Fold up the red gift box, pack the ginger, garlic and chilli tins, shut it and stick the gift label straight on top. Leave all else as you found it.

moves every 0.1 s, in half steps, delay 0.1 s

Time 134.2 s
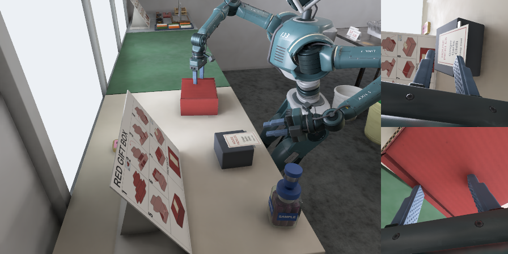C533 R507644586501600504454504411068e551561636 L564638452413536534536593493030e669572448

R502438500 L494552506512498529500e497584478
R502474500502500498500 L492550506510500527500e486576475
L477538511507500522500e476564473
L465522516505500516490e472548474
L469510514
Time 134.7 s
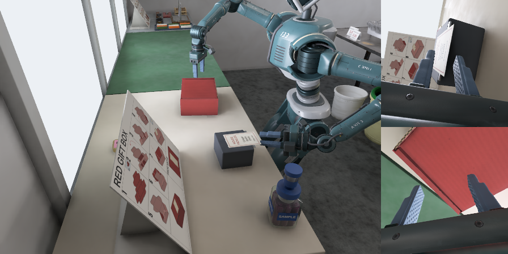C533 R507637586503600505454506411068e553557636 L559649455407513536515599502029e665591442

L477504509502500502500
hold
L496502502500500500500
hold
L500500500500500500480
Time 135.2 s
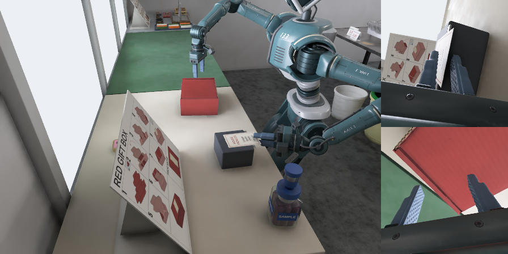C533 R507636586502600505454506411068e553557636 L556649456407512536514599502020e663593440

hold
hold
hold
hold
hold
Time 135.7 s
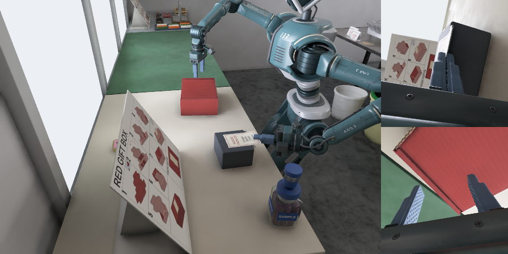C533 R507636586502600505454506411068e553557636 L556649456407511536512599502000e663593440

hold
hold
R490498501498494498488 L500480500
R482496501494488496474e496506500 L500452500e498442498
R478496501492486496500e494512502 L502434500e494420494
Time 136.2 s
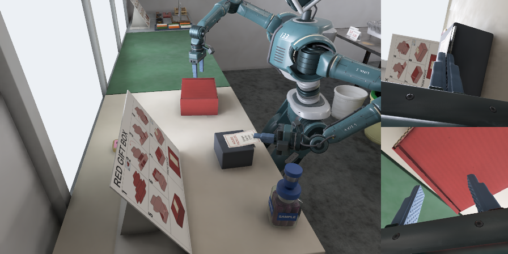C533 R505636586504600503458504409058e552558636 L556644456407512536513599502000e664588440

R478498501492486498470 L498434502e496428500
R478498501494486498500 L483436511
R478496501494486496474 L463444524
R478496501494486496500 L438466542500502502500
R480498501492486496500 L427488551
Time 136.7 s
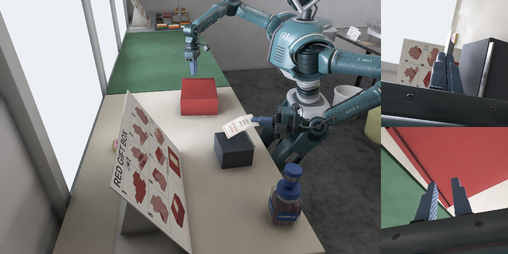C533 R500635587506600497470499405014e550562636 L549630461408512536514599502000e661581439

R488498501 L448498535500502500500e483566483
Re498508502 Le506550506
R500498500 L500500502e521540517
Le517536517
Le513534515
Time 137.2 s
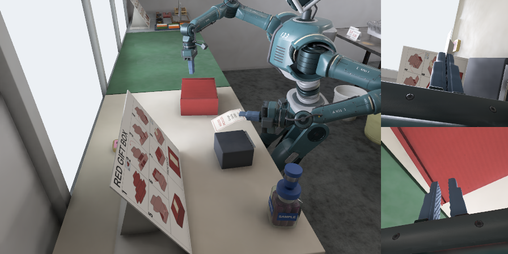C533 R498635587507600495473497404014e550564636 L542629466408512537513599502000e662594439

Le513530515
L502502500e513532517
L502502500500502498500e513532517
Le511534517
L500502500e509530515
